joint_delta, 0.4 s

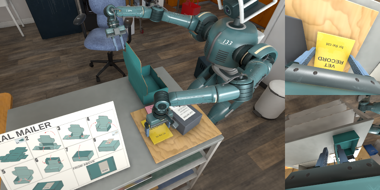R joints 105 33 -97 36 -53 100 -80, 602 -282 176, -3 49 -87, -100 1 4, 30. L joints 102 26 -117 56 -69 78 -63, 607 240 24, 1 0 -100, 100 3 1, 105. Torso joints 257. Base. Camera 874 643 757, -29 -63 -72, -91 41 0

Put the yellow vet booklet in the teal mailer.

R501502500504500499501500 L534502511500507538500494
